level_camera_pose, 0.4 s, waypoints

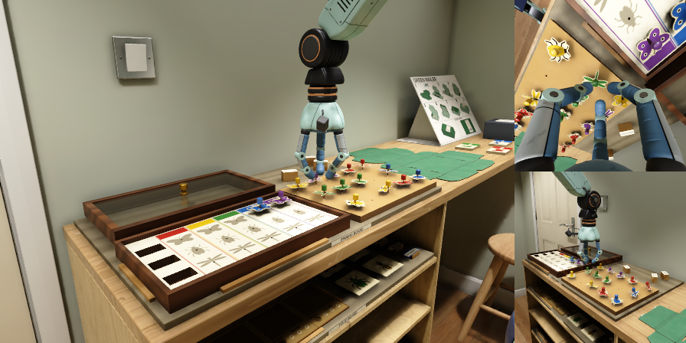R 131 205 733, 0 100 0, -78 0 63, 26, tips 0 -21 147, 18 11 147, -18 10 147. Base. Camera 291, -1 27 96, 100 3 0
R533551433500600500422500563026t500500500i500500500m500500500 B500500500

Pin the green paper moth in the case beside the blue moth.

R547552443500600500426500567026m499501500
